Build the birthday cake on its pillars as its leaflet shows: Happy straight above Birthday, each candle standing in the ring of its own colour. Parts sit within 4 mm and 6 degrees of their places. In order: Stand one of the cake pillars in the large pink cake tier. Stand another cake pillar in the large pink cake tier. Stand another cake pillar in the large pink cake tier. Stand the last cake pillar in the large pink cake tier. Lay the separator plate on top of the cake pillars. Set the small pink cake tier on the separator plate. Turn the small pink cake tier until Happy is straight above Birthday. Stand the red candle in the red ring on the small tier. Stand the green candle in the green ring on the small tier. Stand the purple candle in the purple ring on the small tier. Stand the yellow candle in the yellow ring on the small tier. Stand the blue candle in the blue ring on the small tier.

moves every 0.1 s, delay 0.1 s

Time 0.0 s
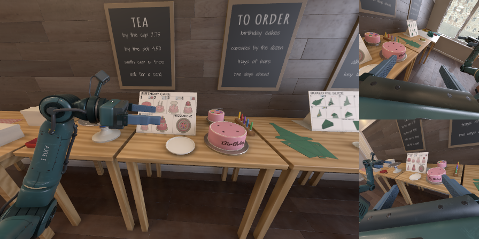C524 R600520276450514585586496551110e624586215 L482532332595517527529491405110e404589293

hold
Le489494496
Le474484490
Le465475485
Le465471484
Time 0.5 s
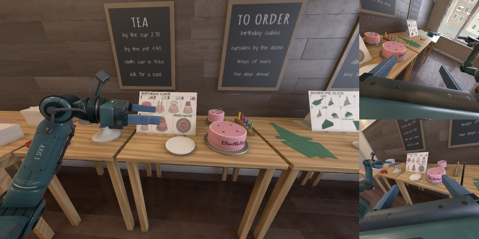C524 R600520276450514585586496551110e624586215 L483532332595518527529491405110e395583290

Le468470484
L500501500e472469484
Le476468485
Le480469486
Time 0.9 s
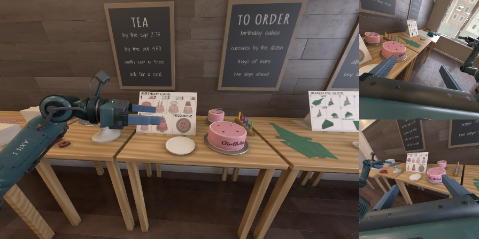C524 R600520276450514585586496551110e624586215 L483532332595518527529491405110e383569283

Le485471488
Le487474489
Le491476491
Le493478492
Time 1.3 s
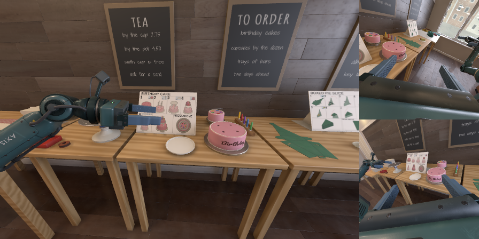C524 R600520276450514585586496551110e624586215 L482532332595517528529491405110e377558279

L500500499e494482493
Le496483494
Le496485495
Le497486496
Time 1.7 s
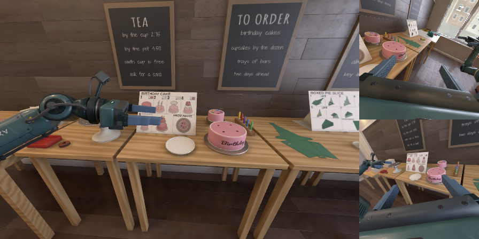C524 R600520276450514585586496551110e624586215 L483532332595517528529491405110e375553276

Le499488497
Re500499501 Le498488497
Le499487495
Re499500501 L500499500500500500500e499488496
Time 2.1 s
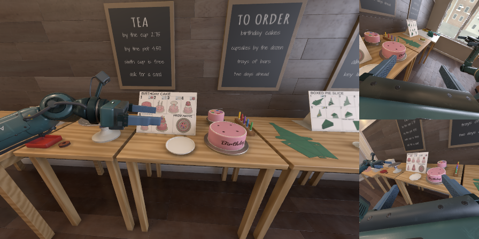C524 R600520276450514585586496551110e624586215 L482532332595517528529491405110e374548274

Le500491497
hold
hold
hold
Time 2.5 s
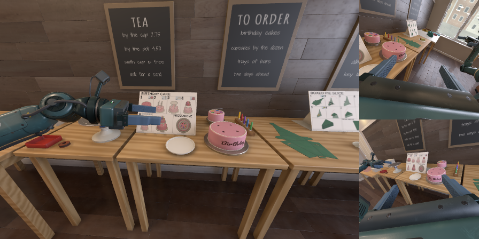C524 R600520276450514585586496551110e624586215 L483532332595517527529491405110e373544273

hold
R500499500 L500499500
R500494500e500494499 L500495500e500492500
R500488500e500487499 L500488500e500485499
R500481500e500481499 L500481500500500500500e500480500
R500476500e501476500 L500476500e500478501
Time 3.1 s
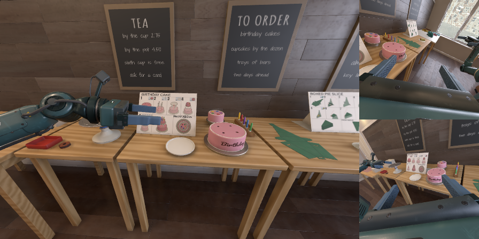C524 R600520276450514585586496551110e624584215 L483531332595517527529491405110e373542273

R500473500e502473500 L500473500e501476501
R500475500e502475500 L500474500e500477501
R500479500e500479500 L500479500e500479500
R500479500e500479500 L500479500e500479500
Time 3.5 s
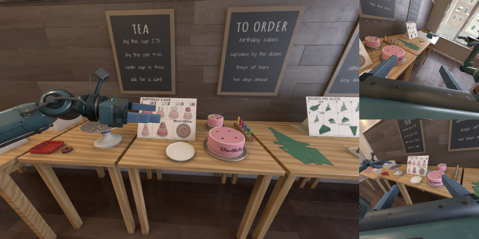C524 R600518276450514585586496551110e625584215 L483530332595517527529491405110e374543273

R500480500e499480500 L500480500e500479500
R500478500e500479500 L500479500e500479500
R500479500e500479500 L500479500e500479500
R500479500e500479500 L500478500e500479500
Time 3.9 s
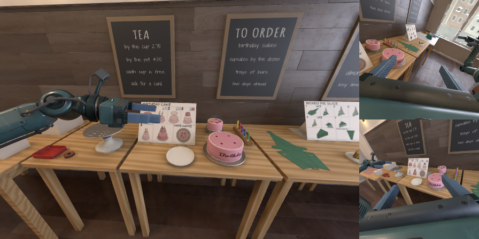C524 R600518276450514585586496551110e625583215 L483530332595517527529491405110e374542273

R500480500e499480500 L500480500e500479500
R500478500e500478500 L500479500e500478500
R500479500e500479500 L500480500e500478500
R500484500e498484500 L500483500e500480499
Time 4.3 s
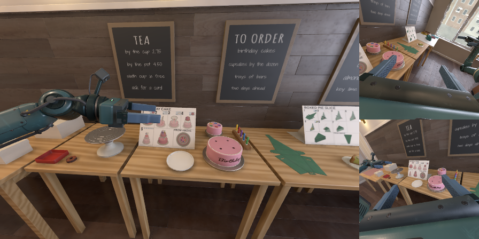C524 R600518276450514585586496551110e625583215 L483530332595517527529490405110e374542273

R500491500e496491500 L500490500e499486499
hold
hold
hold
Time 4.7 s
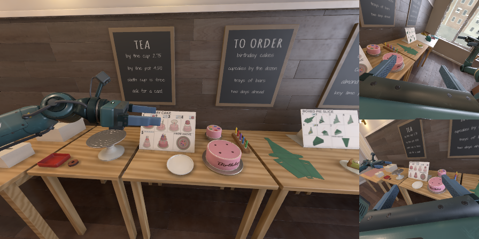C524 R600520276450514585586496551110e624586215 L483532332595517527529491405110e373544273

hold
hold
B502500499
B508502497
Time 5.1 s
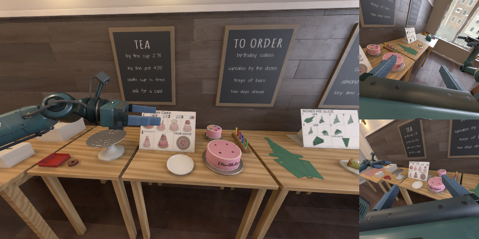C524 R600520276450514585586496551110e624586215 L483532332595517527529491405110e374544273

B518505494
B529507490
B539509486
B548510482
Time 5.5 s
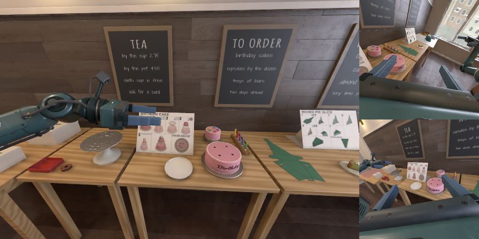C524 R600520276450514585586496551110e624586215 L483532332595517527529491405110e374544273

B555512480
B560513478
B564514477
B566515476
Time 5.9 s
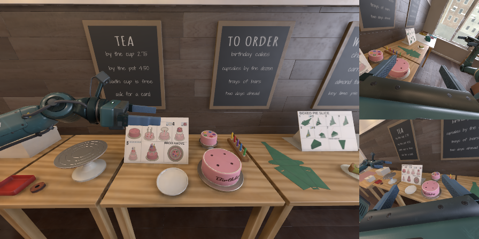C524 R600520276450514585586496551110e624586212 L483532332595517527529491405110e373544269

B567515476
B566515476
L500500500 B564514476
B560513478
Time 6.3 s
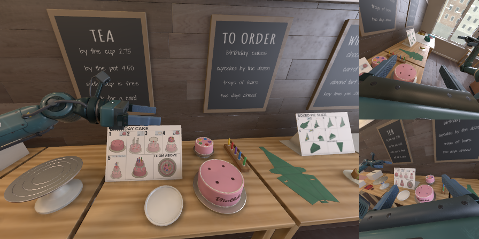C524 R600520276450514585586496551110e624586214 L483532332595517527529491405110e374544273

B554512480
B547510483
B539509486
B529507489
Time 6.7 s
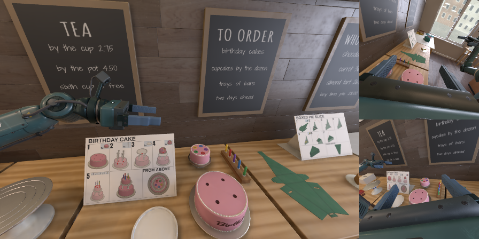C524 R600520276450514585586496551110e624586214 L483532332595517527529490405110e373544273

B519505493
B509502497
hold
hold
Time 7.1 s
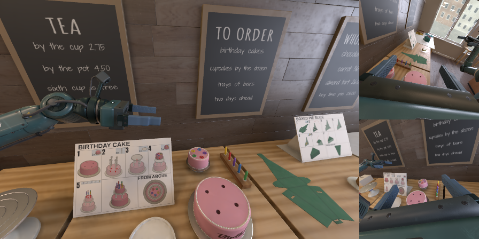C524 R600520276450514585586496551110e624586214 L483532332595517527529490405110e373544273

hold
hold
hold
hold
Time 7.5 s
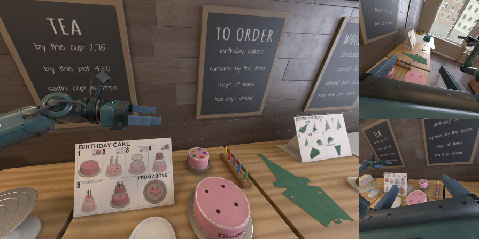C524 R600520276450514585586496551110e624586214 L483532332595517527529490405110e373544273

R495512505498498499500 L494507509498497503496
R490526512496496497500 L487514519496493506489
R485539518495494496500 L480520528493490508500
R483546520494492495500 L476524533492489510493
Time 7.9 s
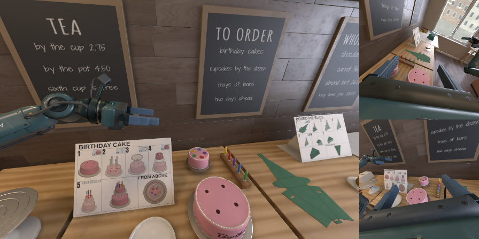C524 R596530281446519582583495556110e621591214 L478537338591526534538487408099e373544273

R481550521493491494500 L474526536492488511500
R481550522492492494500 L474527536492488512493
R481549521492492494500 L474527535491487512500
R482549521493492494500 L474526535491487511493
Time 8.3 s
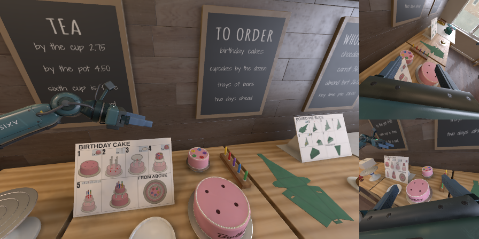C524 R589548289439531573576495565110e617596213 L468547352580542543553484417085e374543275

R482550521493492494500 L474526535492487511500
R482550521493492494500 L473527535492488511493
R482549520493492494500 L473526534491488511500
R483549520492492494500 L473526534491487512493e512493518
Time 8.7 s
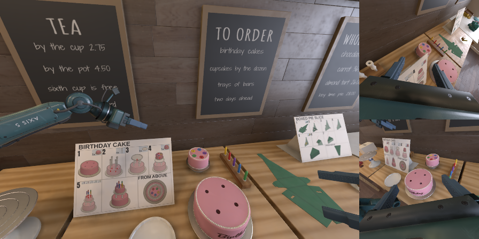C524 R580571299434545560566496575110e614600213 L455559368561562550571484432070e378542282

R483549520492492494500 L473526534492487512500e513491518
R484547520493492495500 L473525533492487511494
R486539517495494495500 L472525533492487511500
R490528512496496496500 L473525533492488512493
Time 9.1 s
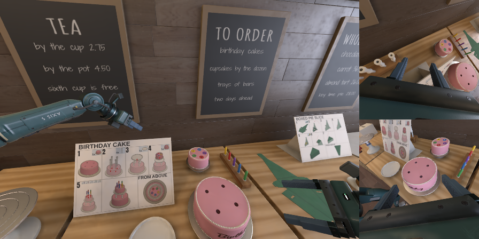C524 R574589307431554548557499582110e614599216 L445569381543575551584488446057e383539288

R495515506498498498500 L473525533492488512500
R499505502 L474526531492488511496
L478535525493490509500
L484542518495493507500
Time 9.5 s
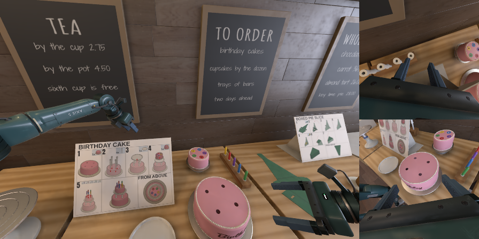C524 R572595309432557545555500583110e614600219 L433582395520587545593498464046e394539301

L491540510498496504500
L497531503
L500517500
hold
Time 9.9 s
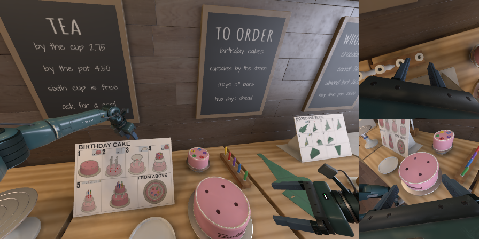C524 R572595309432557545555500583110e614600219 L430596398515588544595500467046e397543303

hold
hold
L501508505
L503518510
L505526514
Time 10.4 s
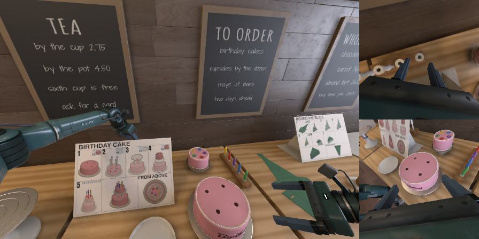C524 R572594309432557545555500583110e614600219 L431598399515588544595500467046e399545305

L506528516
L505525514
L504519510
L501510505
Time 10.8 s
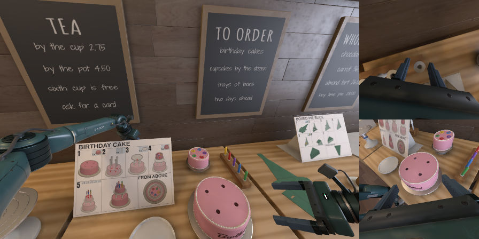C524 R572595309432557545555500583110e614600219 L433608404515588544594500467046e405549308

L500503501
hold
L500499500500499500460
L500500500500499500460
